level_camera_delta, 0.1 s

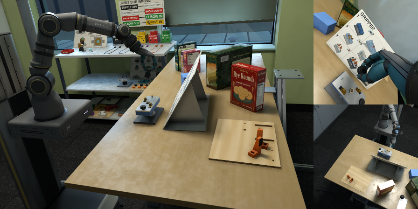R -70 354 1212, -1 100 1, 99 1 -11, 19, tips 12 22 104, 19 54 105, 5 53 105. Base. Camera 586, -4 41 91, 100 9 0

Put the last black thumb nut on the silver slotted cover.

R499527500500500500485t501511497i499494498m500497499 B500500500
